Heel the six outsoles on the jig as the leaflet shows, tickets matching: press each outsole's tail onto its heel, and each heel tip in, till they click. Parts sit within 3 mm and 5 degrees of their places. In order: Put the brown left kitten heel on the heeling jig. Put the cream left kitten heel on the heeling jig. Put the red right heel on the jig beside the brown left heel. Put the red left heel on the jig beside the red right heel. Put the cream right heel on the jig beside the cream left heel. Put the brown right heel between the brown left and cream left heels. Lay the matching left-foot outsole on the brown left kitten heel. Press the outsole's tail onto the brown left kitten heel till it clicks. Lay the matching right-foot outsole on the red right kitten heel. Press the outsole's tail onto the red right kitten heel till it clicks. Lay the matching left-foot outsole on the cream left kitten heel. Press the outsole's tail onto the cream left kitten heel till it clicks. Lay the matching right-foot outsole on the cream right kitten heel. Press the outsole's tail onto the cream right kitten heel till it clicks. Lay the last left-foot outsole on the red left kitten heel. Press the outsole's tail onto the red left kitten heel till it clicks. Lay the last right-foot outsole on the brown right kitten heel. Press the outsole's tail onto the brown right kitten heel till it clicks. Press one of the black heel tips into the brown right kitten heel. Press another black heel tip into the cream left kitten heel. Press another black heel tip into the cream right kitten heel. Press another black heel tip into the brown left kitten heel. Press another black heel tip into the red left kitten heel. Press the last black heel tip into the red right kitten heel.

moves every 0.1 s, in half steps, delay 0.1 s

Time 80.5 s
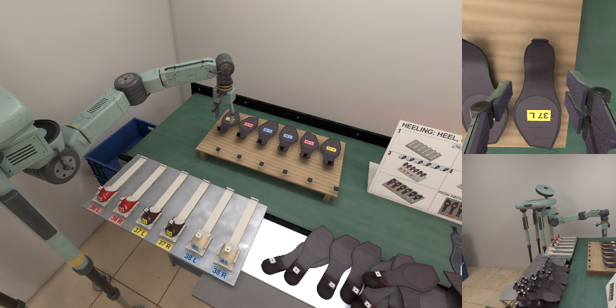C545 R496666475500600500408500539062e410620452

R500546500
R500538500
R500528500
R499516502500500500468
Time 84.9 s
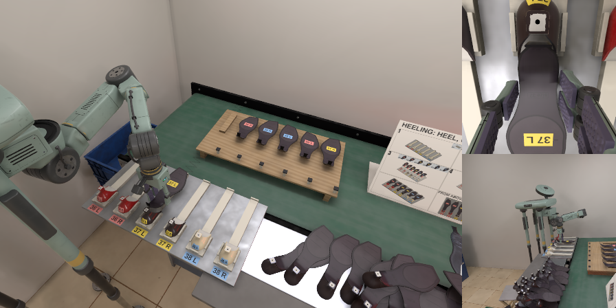C545 R444676372500600500409500542048e405613453

hold
hold
R501504498
R499508496
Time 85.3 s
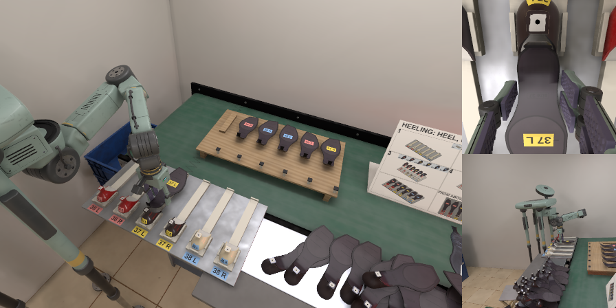C545 R444676372500600500409500542051e405613453

R498508493
R496508493
R497512495
R499514496
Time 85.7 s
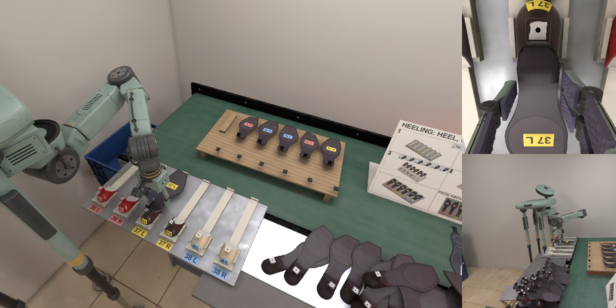C545 R444677371500600500409500542051e406614453

R499512498
R498508499
hold
hold
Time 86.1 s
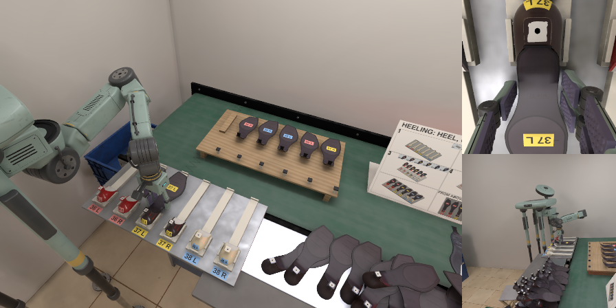C545 R444680370500600500409500542051e407615453

R500500500500502500510
hold
hold
hold
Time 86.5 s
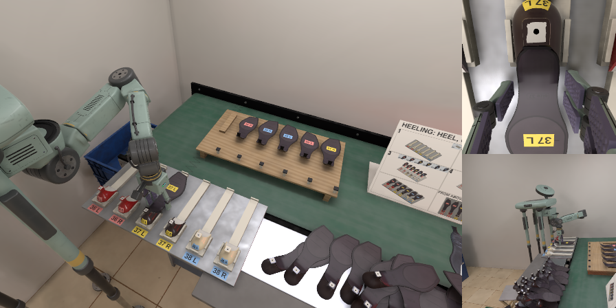C545 R444680370500600500410500543061e407615453

R500498500
R501482498
R503470497500500500460
R502478494500498500460
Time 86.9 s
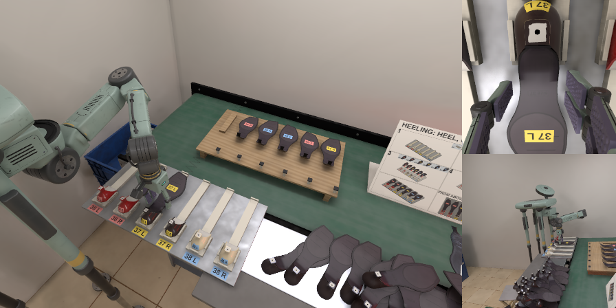C545 R444678370500600500410500543061e407614453

R502494492500498500460
R501500496500500500460
R501500498500500500462
R500500500
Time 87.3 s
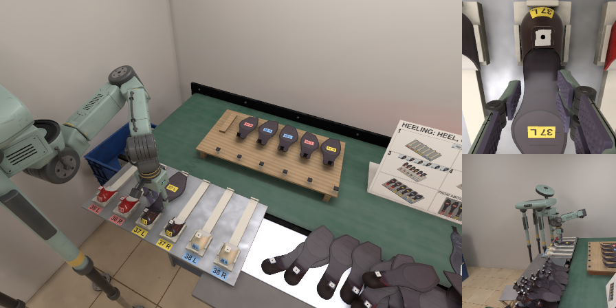C545 R444676369500600500409500542038e408613452

hold
R500504500
R500508500
R500514500
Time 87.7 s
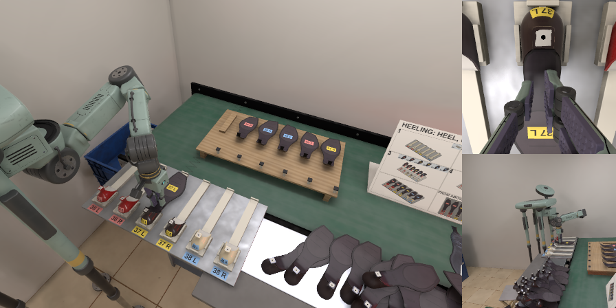C545 R444676369500600500409500542012e408613452

R500520500
R500520500
R500522500
R500522500
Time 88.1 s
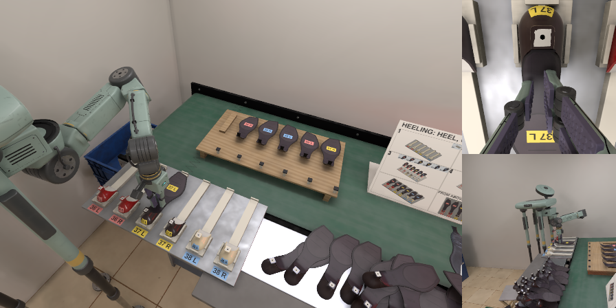C545 R444678369500600500409500542012e408614452

hold
hold
hold
R505510497
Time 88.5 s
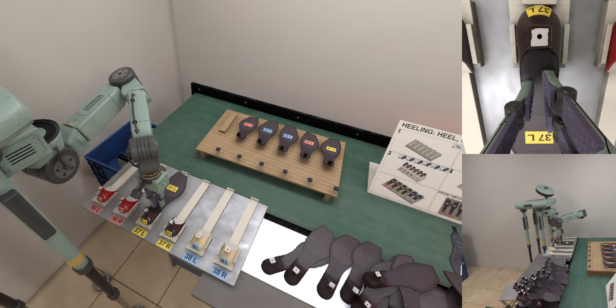C545 R444678369499600499409499542012e408615452

R505496497503500497540
R502470499503500497540
R501442502501500498540e489468495
R513430520501498498540
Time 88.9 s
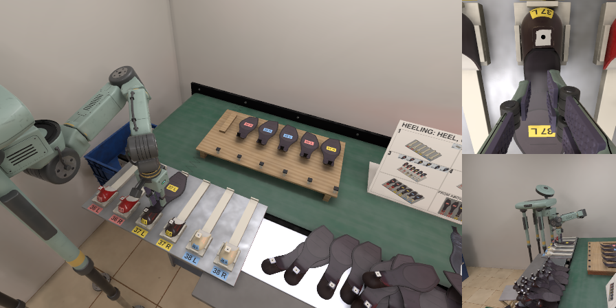C545 R444674369500600500410500543023e408613452

R531432539501498498535
R548452562500500500500
R562472580
R566486587
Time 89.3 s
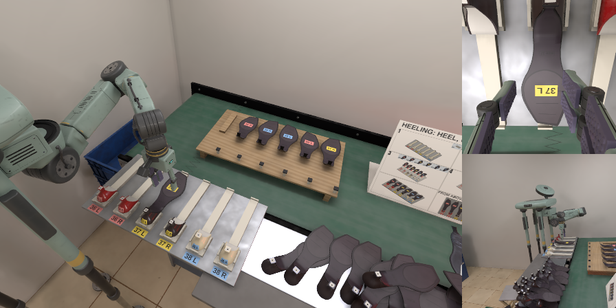C545 R452661379500600500409500542058e402610453

R567494585
R566498587502498501500e490510506
R570500590e495504503
R568500588
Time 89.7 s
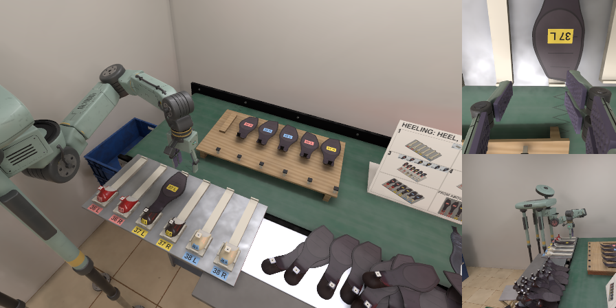C545 R467660399499600500409500542062e399614456

R566500587
R568502588
R570502588501498498500e518502494
R570502590
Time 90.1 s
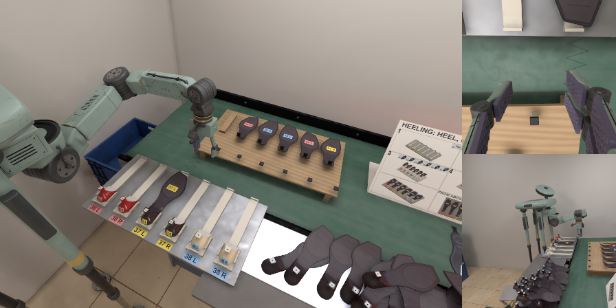C545 R480659415499600499409499542062e401616455

R570500590
R568502588
R568500588503498497500e544500481
R568500588e548496475
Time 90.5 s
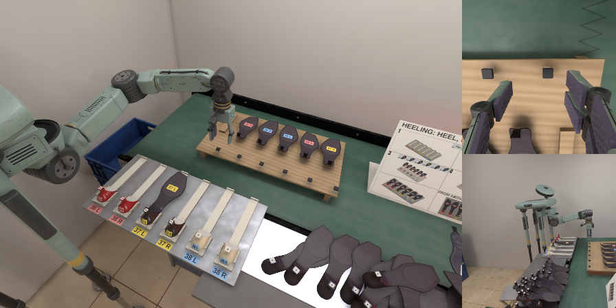C545 R497660437499600499409500541062e409617452

R568500588e558498468
R568502588502500499500e569500458
R565504585e574500447
R554506570
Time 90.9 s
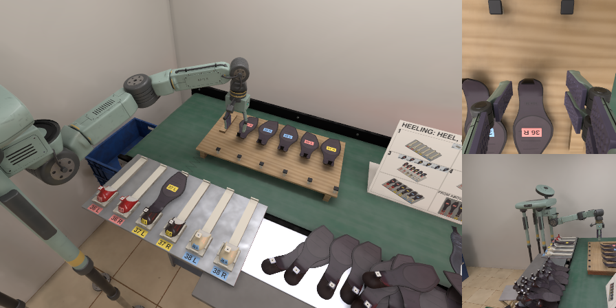C545 R511660456499600499408500540062e422617445

R542508554
R524506529
R510502511
hold
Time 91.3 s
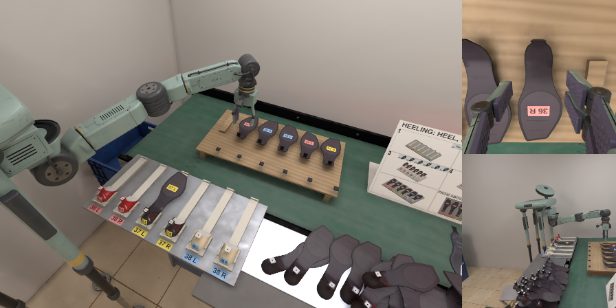C545 R518661465500600499408500540062e436617433

hold
R502520501
R501540502
R499552502
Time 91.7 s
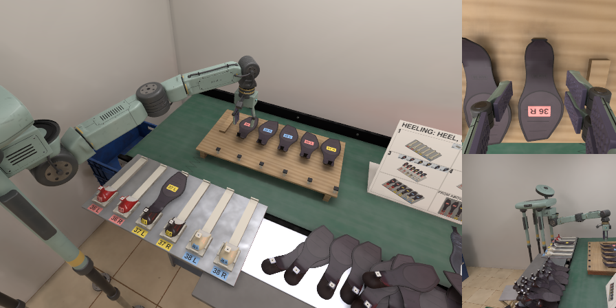C545 R519662465500600500408500540062e436618434

R500550500
R500546500
R500540500
R502528501
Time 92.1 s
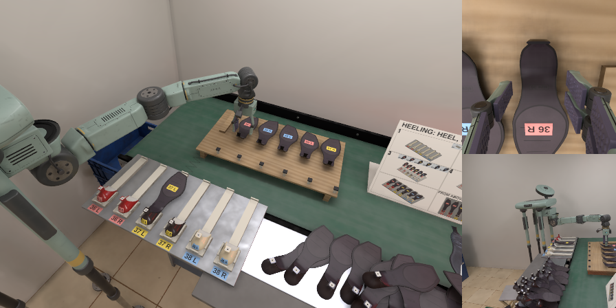C545 R519674465500600500408500540062e434624437

R500516500502498501469
R500508500
R500504500500500500500
hold
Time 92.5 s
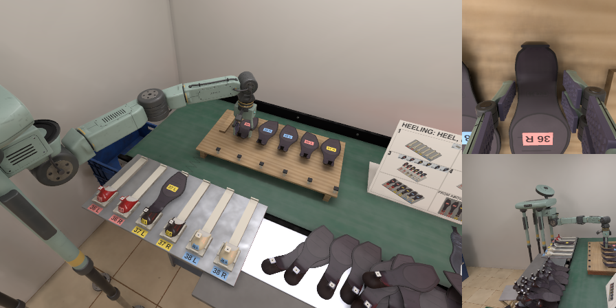C545 R519678466500600501408500539055e433626438

hold
hold
hold
R500476500e503480495
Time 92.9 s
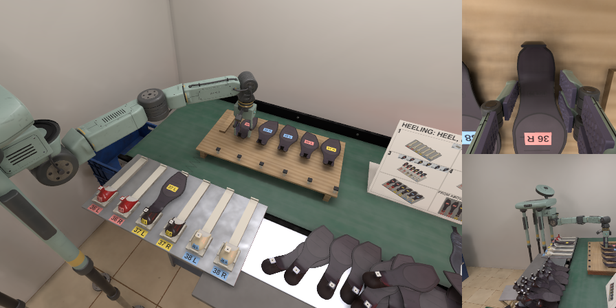C545 R519678466500600501408500539046e433626438

R497448497
R483432494
R464440489
R437458480500498500500
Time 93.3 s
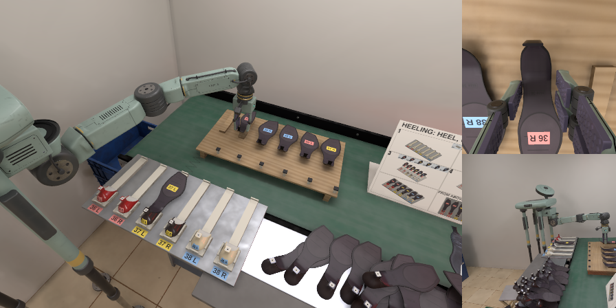C545 R516667464500600501408500540038e432621438

R415476470500496500500e396486568
R402486464498494499500e386490564
R398492463498496501490e394498551
R402496464497496503500e406498537
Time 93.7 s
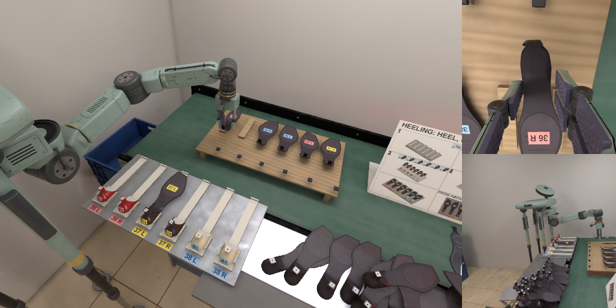C545 R498662458501600502407501537038e411618451

R402500464497496503500
R403500467498496501500
R401500466498496501500
R402500464498496501500e410496512
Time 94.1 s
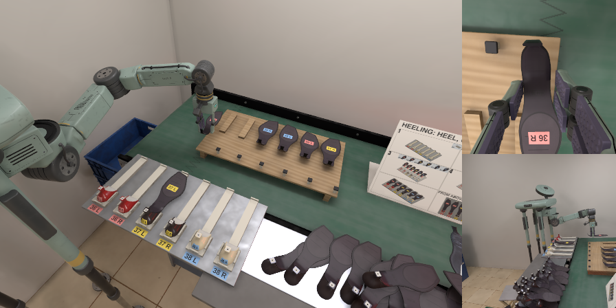C545 R476661450501600502406500534037e390618459

R402500464498496501500e407468501
R402500464498496501500e404468496
R404500465498496501500e413488494
R402500464498496501500e411502491
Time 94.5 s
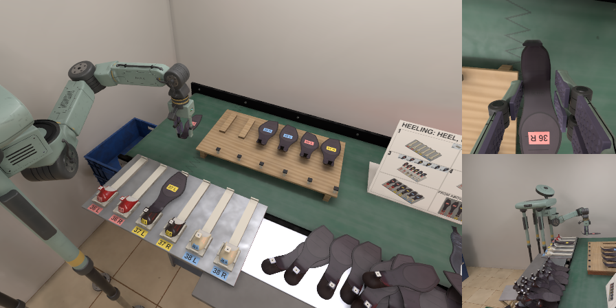C545 R457661443501600501405500532037e369614460

R402500464498496501500e410506487
R404500465499496502500e412502481
R407502468499496502500
R425504472498496501500
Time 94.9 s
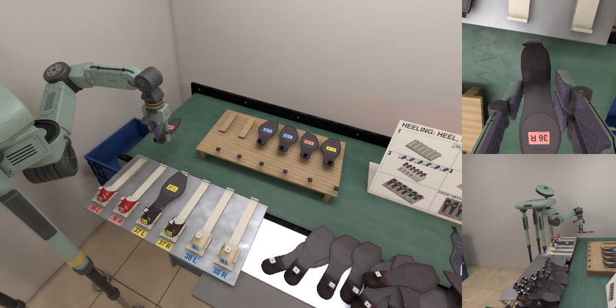C545 R433662435501600502404500528037e348614457

R443504479
R471502491
R492500498
hold
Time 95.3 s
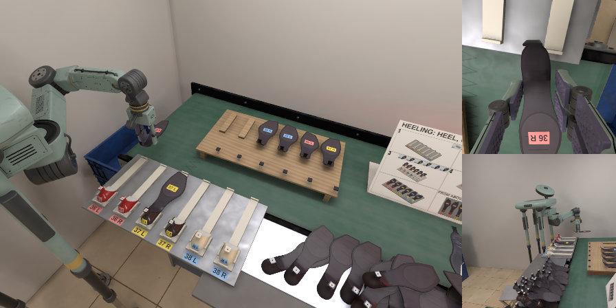C545 R423662431500600501404500527037e337617453

hold
R500500500 B499500499
B492498495
B478495487
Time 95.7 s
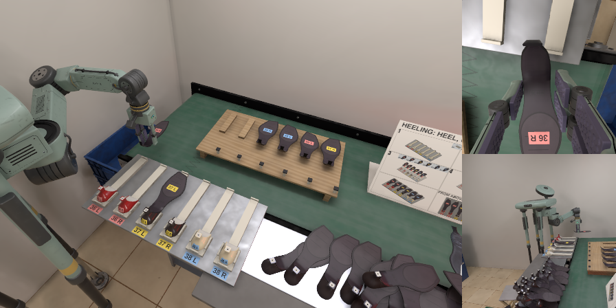C545 R423662430500600500404500527037e337617453

B463492478
B452490471
B447490468
B447490468
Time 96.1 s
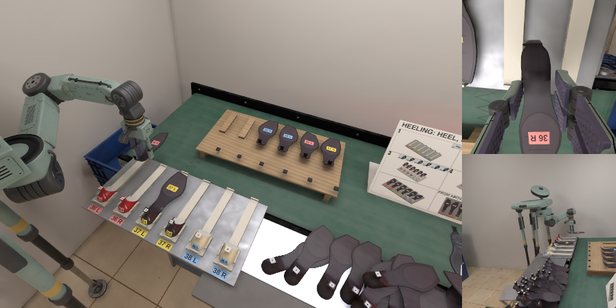C545 R424662408500600500406500534037e339617439

B454491472
B464492478
B478495487
hold
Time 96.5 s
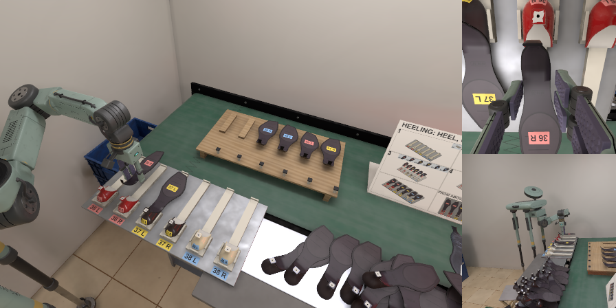C545 R423662383500600501409500542037e341617420

hold
hold
hold
hold
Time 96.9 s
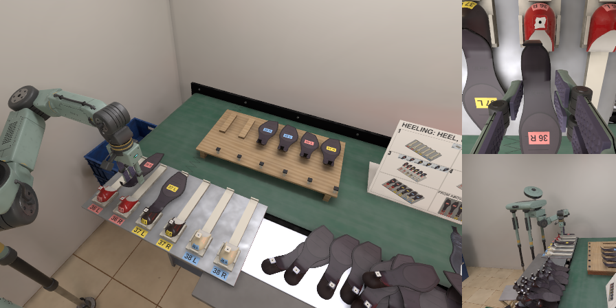C545 R423662383500600500409500542037e341617418

hold
R498528499500502500500
R495556497500504500500
R495562495500506500500
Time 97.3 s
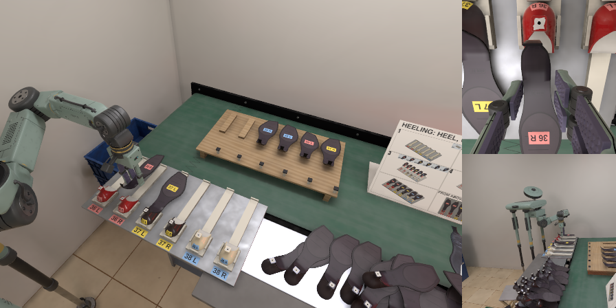C545 R422666382500600500410500543037e341618418

R495554497500506500500
R497530497
R500508500500500500490
R500500500
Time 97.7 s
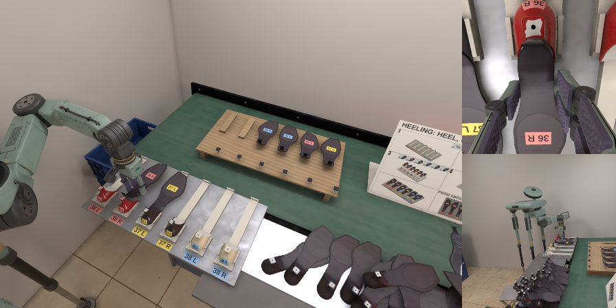C545 R422676382500600500411500545043e340624419

hold
hold
hold
hold
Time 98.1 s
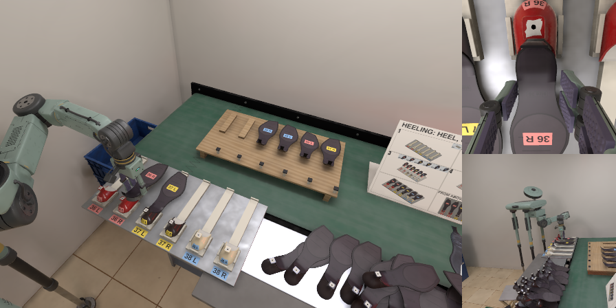C545 R422676382500600500411500545050e340624419

hold
hold
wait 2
R499500502
hold
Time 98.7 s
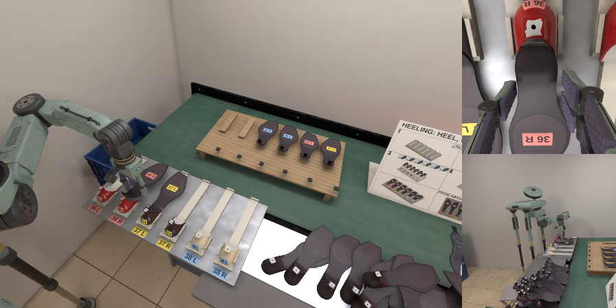C545 R422676382500600500411500545052e340624419

R499500502
hold
hold
R499508496500498500500
R498514493500496500500
